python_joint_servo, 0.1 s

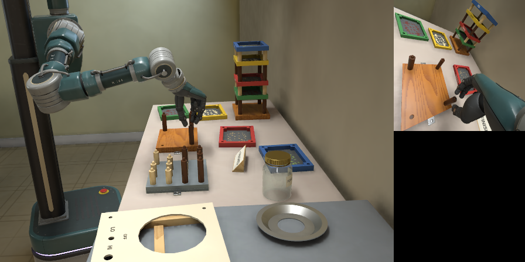R joints -36 65 50 96 95 -73 -41, 385 -512 98, 1 0 -100, 89 45 1, 23, tips 15 29 124, 24 67 125, 6 66 125, -10 42 59, -22 40 54. Torso joints 490. Base. Camera 55 -1616 469, 29 90 -33, 95 -32 -4
arm.servo_j([-0.636, 1.139, 0.866, 1.679, 1.657, -1.273, -0.716])
arm.gripper.move(0.023)
arm.move_thumb(0.015, 0.029, 0.124)
arm.move_index(0.024, 0.067, 0.125)
arm.move_middle(0.006, 0.066, 0.125)
arm.move_ring(-0.010, 0.042, 0.059)
arm.move_little(-0.022, 0.040, 0.054)
torso.move(0.490)
base.move(0.000, 0.000, 0.000)

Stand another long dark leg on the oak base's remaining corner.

arm.servo_j([-0.646, 1.153, 0.964, 1.582, 1.695, -1.370, -0.797])
arm.gripper.move(0.024)
arm.move_thumb(0.015, 0.028, 0.124)
arm.move_index(0.024, 0.066, 0.125)
arm.move_ring(-0.010, 0.041, 0.065)
arm.move_little(-0.021, 0.039, 0.059)
